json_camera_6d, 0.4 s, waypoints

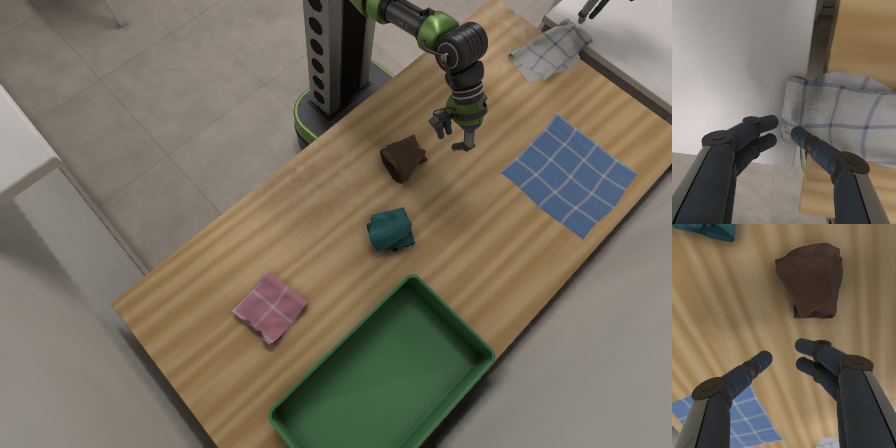R 270 -201 965, -1 33 94, -50 -82 28, 25, tips 0 -21 145, 12 20 147, -12 20 146. L 709 -591 1158, 5 28 96, -74 66 -15, 14, tips 0 16 145, 12 -15 146, -12 -15 147. Base. Camera 1750, 1 -33 -94
{"right": {"position": [0.270, -0.201, 0.965], "rotation": [-0.865, 0.471, -0.169, -0.501, -0.818, 0.283], "gripper": 0.025, "thumb": [0.000, -0.021, 0.145], "index": [0.012, 0.020, 0.147], "middle": [-0.012, 0.020, 0.146]}, "left": {"position": [0.709, -0.591, 1.158], "rotation": [0.672, 0.700, -0.243, -0.739, 0.657, -0.150], "gripper": 0.014, "thumb": [0.000, 0.016, 0.145], "index": [0.012, -0.015, 0.146], "middle": [-0.012, -0.015, 0.147]}, "base": [0.000, 0.000, 0.000]}

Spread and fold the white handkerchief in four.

{"right": {"position": [0.270, -0.201, 0.965], "rotation": [-0.865, 0.472, -0.169, -0.501, -0.818, 0.283], "gripper": 0.025, "thumb": [0.000, -0.021, 0.145], "index": [0.012, 0.021, 0.147], "middle": [-0.012, 0.021, 0.146]}, "left": {"position": [0.603, -0.481, 1.136], "rotation": [0.671, 0.701, -0.240, -0.741, 0.634, -0.221], "gripper": 0.014, "thumb": [0.000, 0.016, 0.146], "index": [0.012, -0.015, 0.146], "middle": [-0.012, -0.015, 0.147]}, "base": [0.000, 0.000, 0.000]}
